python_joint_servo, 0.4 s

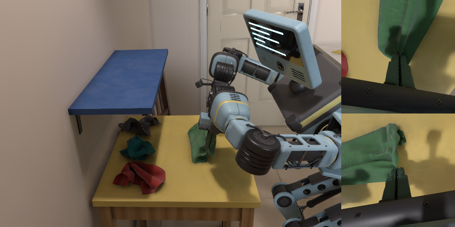R joints 148 31 -85 115 -83 94 -96, 495 -98 81, 22 1 -98, 0 -100 -1, 2. L joints 146 31 -86 112 94 -94 -8, 515 99 65, 22 0 -98, -98 -1 -22, 2. Torso joints 176. Base. Camera 561 1156 715, 8 -90 -44, -100 -6 -5
right.servo_j([2.586, 0.549, -1.490, 2.001, -1.450, 1.647, -1.677])
right.gripper.move(0.002)
left.servo_j([2.542, 0.538, -1.504, 1.952, 1.634, -1.641, -0.147])
left.gripper.move(0.002)
torso.move(0.176)
base.move(0.000, 0.000, 0.000)

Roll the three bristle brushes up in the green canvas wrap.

right.servo_j([2.568, 0.565, -1.521, 2.085, -1.472, 1.610, -1.614])
right.gripper.move(0.003)
left.servo_j([2.536, 0.550, -1.533, 2.005, 1.620, -1.612, -0.109])
left.gripper.move(0.003)
